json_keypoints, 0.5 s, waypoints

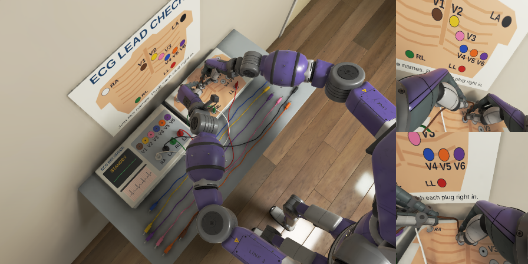R 721 -143 80, 14 56 -82, 97 -24 0, 0, tips 15 37 125, 16 53 126, 6 44 68, -10 40 60. L 707 -92 149, 21 -76 -62, -97 -26 0, 0, tips 15 -39 125, 17 -51 126, 6 -45 62, -10 -43 55. Base. Camera 401 243 1054, 20 -21 -96, -75 -66 -1
{"right": {"points": [704.1, -210.4, 177.8, 711.4, -140.9, 79.8, 730.8, -145.8, 79.8], "thumb": [14.6, 37.0, 125.1], "index": [16.3, 53.2, 126.1], "middle": [6.1, 43.6, 68.4], "ring": [-10.0, 40.2, 60.2]}, "left": {"points": [682.2, -0.3, 222.9, 697.3, -94.2, 149.0, 716.6, -89.0, 149.0], "thumb": [15.0, -38.9, 125.3], "index": [16.6, -51.4, 125.6], "middle": [6.5, -45.0, 62.4], "ring": [-9.9, -43.0, 55.4]}, "base": [0.0, 0.0, 0.000]}

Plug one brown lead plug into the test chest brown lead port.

{"right": {"points": [703.3, -210.6, 169.6, 710.7, -141.2, 71.5, 730.1, -146.0, 71.6], "thumb": [16.1, 52.3, 119.9], "index": [18.6, 38.7, 120.6], "middle": [6.1, 44.7, 63.3], "ring": [-10.1, 42.2, 56.2]}, "left": {"points": [682.5, -0.3, 223.1, 697.6, -94.2, 149.3, 716.9, -89.0, 149.3], "thumb": [16.9, -60.0, 117.2], "index": [20.3, -32.5, 117.9], "middle": [6.5, -45.1, 62.3], "ring": [-9.9, -42.3, 56.0]}, "base": [0.0, 0.1, 0.000]}
